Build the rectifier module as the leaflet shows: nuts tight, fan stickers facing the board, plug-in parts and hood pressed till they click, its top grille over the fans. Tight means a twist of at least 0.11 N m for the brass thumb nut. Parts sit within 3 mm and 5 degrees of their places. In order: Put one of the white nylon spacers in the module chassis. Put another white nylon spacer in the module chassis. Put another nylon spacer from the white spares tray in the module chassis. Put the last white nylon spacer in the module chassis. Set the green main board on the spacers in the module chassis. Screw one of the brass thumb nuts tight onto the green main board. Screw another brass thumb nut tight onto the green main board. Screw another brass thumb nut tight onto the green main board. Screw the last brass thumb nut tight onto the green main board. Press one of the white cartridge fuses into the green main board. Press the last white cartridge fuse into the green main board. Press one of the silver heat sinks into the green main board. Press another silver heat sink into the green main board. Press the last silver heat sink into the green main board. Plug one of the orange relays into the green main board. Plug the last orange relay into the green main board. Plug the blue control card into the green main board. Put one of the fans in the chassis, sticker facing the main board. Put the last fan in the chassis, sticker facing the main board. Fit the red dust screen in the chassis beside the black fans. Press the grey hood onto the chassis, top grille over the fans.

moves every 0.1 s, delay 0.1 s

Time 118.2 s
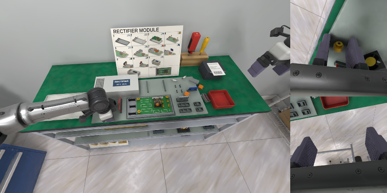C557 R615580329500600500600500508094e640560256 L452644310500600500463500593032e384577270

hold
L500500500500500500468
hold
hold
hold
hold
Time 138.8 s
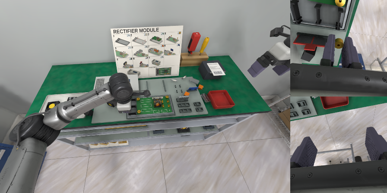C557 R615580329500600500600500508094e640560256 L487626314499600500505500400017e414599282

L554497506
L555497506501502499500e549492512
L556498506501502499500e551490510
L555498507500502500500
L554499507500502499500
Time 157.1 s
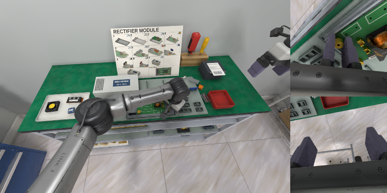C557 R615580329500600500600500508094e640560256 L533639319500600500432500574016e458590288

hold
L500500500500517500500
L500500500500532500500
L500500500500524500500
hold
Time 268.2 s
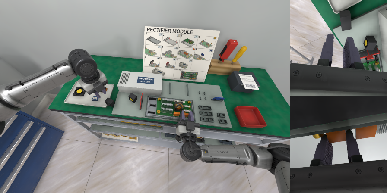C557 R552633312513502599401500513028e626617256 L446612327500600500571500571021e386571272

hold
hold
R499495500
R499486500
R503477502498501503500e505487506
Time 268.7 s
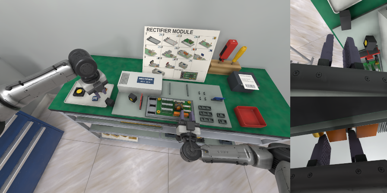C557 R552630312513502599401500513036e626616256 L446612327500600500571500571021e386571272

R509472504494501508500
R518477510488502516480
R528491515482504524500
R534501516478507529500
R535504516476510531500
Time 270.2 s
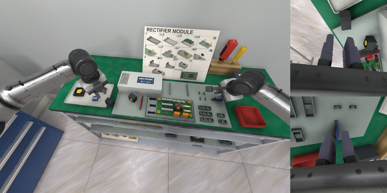C557 R599624334503597523494477597016e639590255 L446612327500600500571500571021e386571272

R517511506486515503500e491501514
hold
R501501500499501500500
hold
R500501500
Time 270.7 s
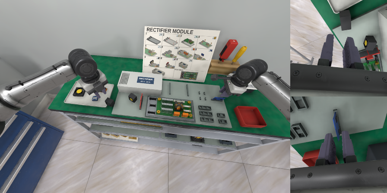C557 R605627336500600506512494599016e637590258 L446612327500600500571500571021e386571272

R500506499503500499500
R500515497507500499500
R500518496508500499500
R500516498
R500513502
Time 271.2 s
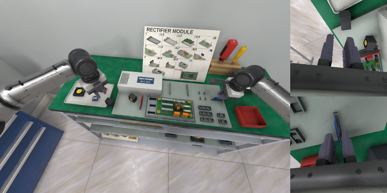C557 R605633335502599514512486598016e639591254 L446612327500600500571500571021e386571272

R500512503
R500510502
hold
hold
R500499500501500500484
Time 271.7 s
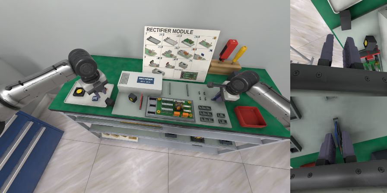C557 R605637336502599514512486598016e638593255 L446612327500600500571500571021e386571272

hold
R500500500
hold
hold
hold
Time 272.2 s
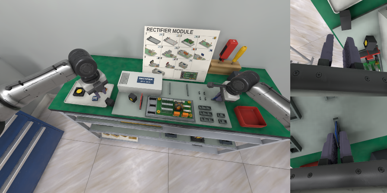C557 R605637336502599515512485598002e638593254 L446612327500600500571500571021e386571272

hold
hold
R498482500
R492466500499500500500
R473470499497500500500
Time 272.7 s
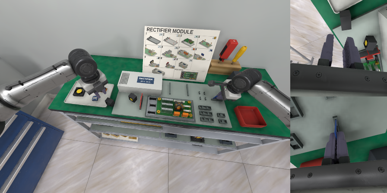C557 R604630336502599515513485598001e638591255 L446612327500600500571500571021e386571272

R452483497496500501500
R440492496495500501500
R438496496495500500500
R438497496495500500500e470507531
R439497496495500501500e468506530
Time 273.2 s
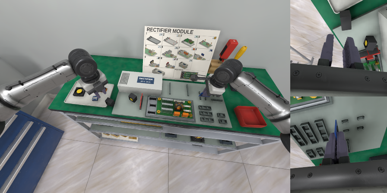C557 R570624333501600506513494599001e625595270 L446612327500600500571500571021e386571272

R439497497496500501500e466503530
R442501496496501501500e467497528
R460512497497501501500e477501517
R480522499498500500500
R493518499
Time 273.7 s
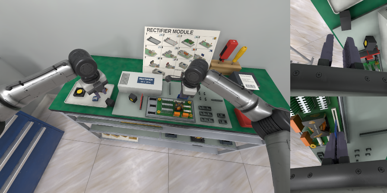C557 R548630332501600500513500599001e611597282 L446612327500600500571500571021e386571272

hold
R500501500500500501500
hold
R500500500501500500500
R500502499507500498500
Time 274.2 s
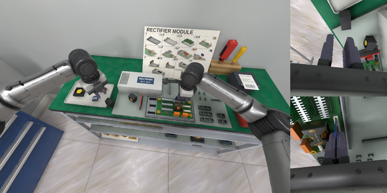C557 R548631332500600500514500599001e611598282 L446612327500600500571500571021e386571272

R499504498512500496500
R499504498509500497500
R500503499505500499500
R499502500
hold
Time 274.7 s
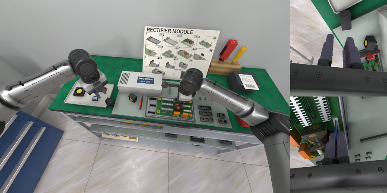C557 R547632331504599514513486598001e613598280 L446612327500600500571500571021e386571272

R499501499500500501500
R500502499499500503500
R501503501493500503500
R501502503487500502500
R500500503490500502500
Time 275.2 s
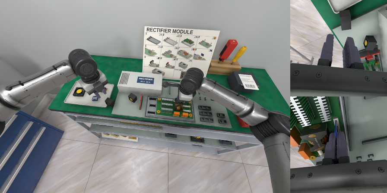C557 R548633332501600504514496599001e611599281 L446612327500600500571500571021e386571272

R500500501496500501500
R500500500
hold
R500501501
R500504500
R500507500
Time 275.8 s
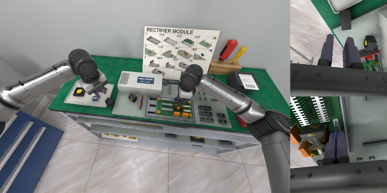C557 R548634332500600500514500599001e611599281 L446612327500600500571500571021e386571272

R500506500
R500505500
R500503500
R500502500
R500501500
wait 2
R500501500500500500514
R500501500500500500511
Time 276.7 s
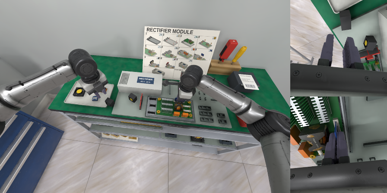C557 R548634332499600500514500599001e611599281 L446612327500600500571500571021e386571272

hold
hold
hold
hold
R500495500
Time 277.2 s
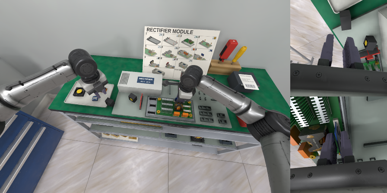C557 R548634332499600500514500599012e611599281 L446612327500600500571500571021e386571272

R500485500
R504474499500500500524 L503509503500493501521
R511467495500500502500 L508526508500481502500
R524468488501501504500 L510534510501477503500
R539476479501501507500 L509530507501480503500
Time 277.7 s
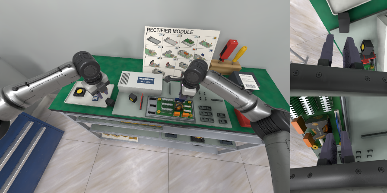C557 R551622330497600500514500599021e616594279 L448619329498600500557501582021e390575274

R547483474501500509500 L505520504500487502500
R548486472501500509500 L502509501500495501500
R548485473501501509500e544483450
R548484474501501509500e540477448
R544490477501501508500
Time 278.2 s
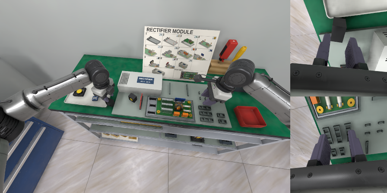C557 R579612315480598504515499599036e641586253 L450626331495600500543502590043e392577276

R535499481500500507500
R521504488500500505500
R508503495
hold
hold
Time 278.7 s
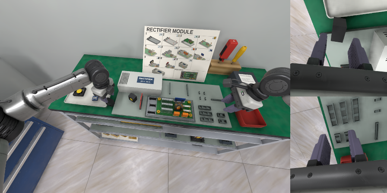C557 R589612309473596505516500599036e647581240 L450626331495600500543502590042e392577276

hold
R501500500 L500511499
L499520499500500499500
L500520499
L500515500
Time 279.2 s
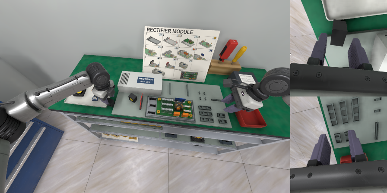C557 R590612309473596504516500599036e647581240 L450632331496600500543502590042e392581275

L500513500
L500512500
L500508500
hold
hold
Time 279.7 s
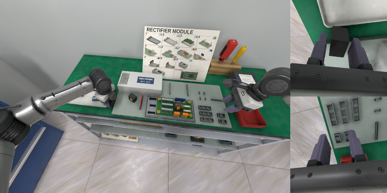C557 R590612309473596504516500599036e647581240 L450637331496600500543502590042e392583275

L500499500500500500460
L500500500500500500460
L500500500500500500460
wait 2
L500500500500500500465
hold
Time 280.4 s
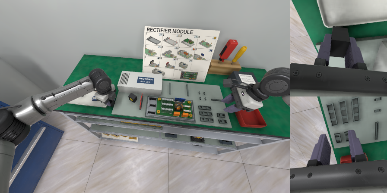C557 R590612309473596504516500599036e647581240 L450637331496600500543502590028e392583275

hold
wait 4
L508483500500504500500
L518468501500510500500
L535468502499520500500e520481514
L549476502499529499500
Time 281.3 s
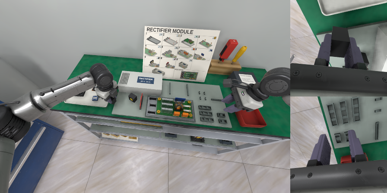C557 R589612309473596504516500599036e648581241 L458627331496600500558502582028e397578279

L556480502499533499500
L556481501499533499500
L556480501499532499500
L555480502499532498500
L556481502500533498500e546487512
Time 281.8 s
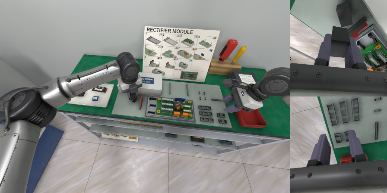C557 R590612309473596504516500599036e647581241 L488616332498600500595502533028e420573288

R500500500 L554483502500532499500
L547493501500528499500
L538506501500523499500
L521523501500513499500
L507535500
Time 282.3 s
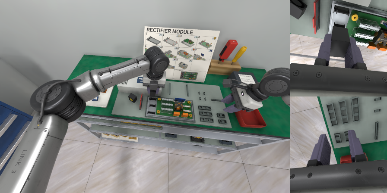C557 R590612309473596504516500599036e647581241 L511617332500600500599500487028e440573291

L499537500
L499532500e500514499
L500518500
L500505500
hold
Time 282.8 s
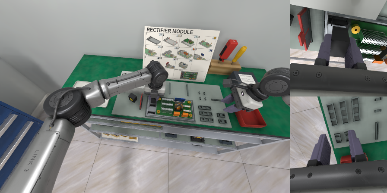C557 R589612309473596504516500599036e647581241 L511630332500600500599500487028e441579291

hold
L500502499502500497500
L499504498503499494500
L499505498502499495500
L499504500
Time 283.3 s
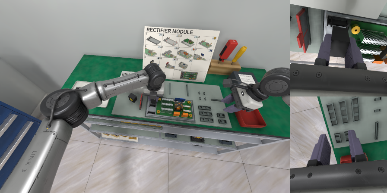C557 R589612309473596504516500599036e648581241 L511631332506600503599494487028e437581291

L500502499
L499501498
L497501499498500500500
L497502501496500501500
L499503501497500504500
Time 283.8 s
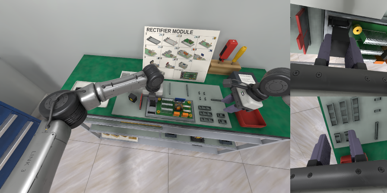C557 R590612309473596504516500599036e647581240 L510632332506600499599494488028e437582290

L501503501500500507500
hold
hold
hold
L499505501
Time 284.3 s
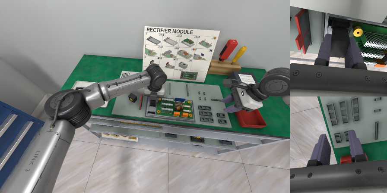C557 R589612309473596504516500599036e647581241 L511633332501600500599499488028e440581291

L500509501
L500511500500500501500
L500510500
L499507500
L499503500
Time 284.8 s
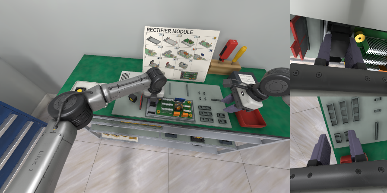C557 R589612309473596504516500599036e647581241 L511637332500600500599500488028e441584290

L500502500
L500501500
hold
hold
L500501500500500500515
L500501500500500500511
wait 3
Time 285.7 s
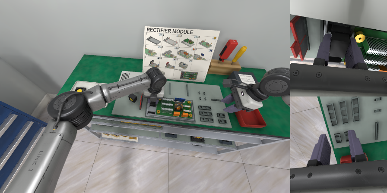C557 R589612309473596504516500599036e647581241 L511637332500600500599500488039e441584290

hold
L500495500
L500485500
L496474501500496500503
L489467503500489500500
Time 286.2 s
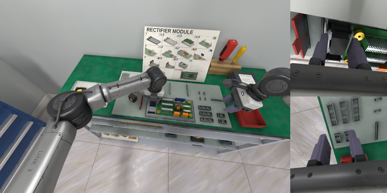C557 R589612309473596504516500599036e647581241 L511633332500600500599500488039e440581291

L479470505500479500500
L468478507500467500500e474485499
L461486508500460500500
L459488509500458500500
L461493508499458500500
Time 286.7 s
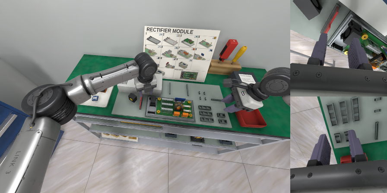C557 R589612309473596505516500599036e647581241 L493619336500600501587499549042e425574289

L464500508499460500500
L473511506500471500500
L487524503500487500500
L497525500
L501513499500500501500
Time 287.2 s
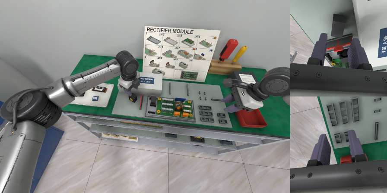C557 R589612309473596504516500599036e647581241 L481626338501600500559500581042e417579287

hold
L500499501500500500500
hold
L500505500e500499500
L501515499
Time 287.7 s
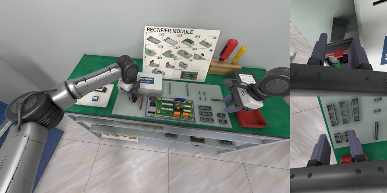C557 R589612309473596504516500599036e647581241 L482628338500600500559500581042e418579287

L501519499
L500517499
L499513500
L499512500
L500509500
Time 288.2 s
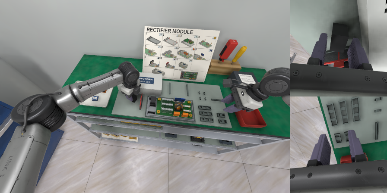C557 R589612309473596504516500599036e647581241 L482636338500600500559500581042e418584287

hold
L500501500
L500500500501499500460
L500500500501499500460
L500500500500500500460
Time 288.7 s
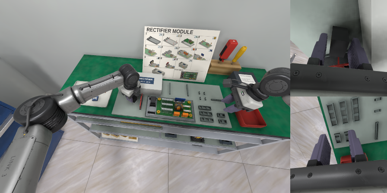C557 R589612309473596504516500599036e647581241 L482638338500600501558499581042e418585287

L500500500499500500461
hold
hold
hold
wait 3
L500482500
